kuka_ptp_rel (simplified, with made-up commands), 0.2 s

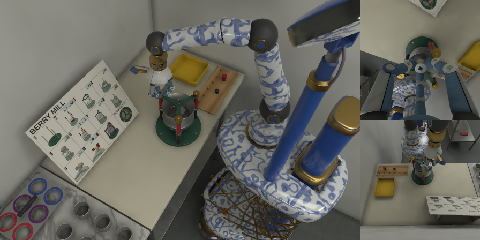R joints -27 14 4 96 -2 69 116, 433 221 248, 1 0 -100, 11 -99 0, 19, tips 0 -16 146, 16 9 146, -15 9 146. Torso joints 558. Base. Camera -158 788 1222, 38 -44 -82, -75 -66 1

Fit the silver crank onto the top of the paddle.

PTP_REL {A1 1.38, A2 -6.25, A3 -0.54, A4 7.92, A5 0.52, A6 -1.71, A7 -2.71}
GRIP(4.7)
